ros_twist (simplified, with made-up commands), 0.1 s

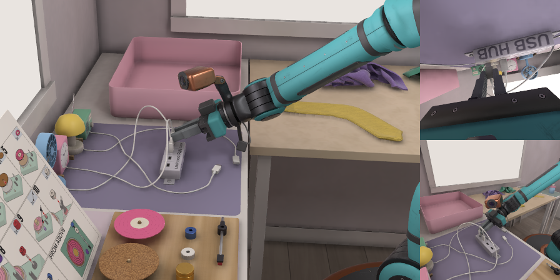R 469 -432 56, 83 -33 -45, 37 93 0, 15. Base. Camera 811 813 727, -28 -84 -47, -95 31 2

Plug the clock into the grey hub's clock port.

twist: {linear: {x: -0.001, y: 0.001, z: -0.013}, angular: {x: 0.00, y: 0.00, z: 0.00}}
gripper: {position: 0.000}
cmd_vel: {linear: {x: 0.000, y: 0.000}, angular: {z: 0.00}}
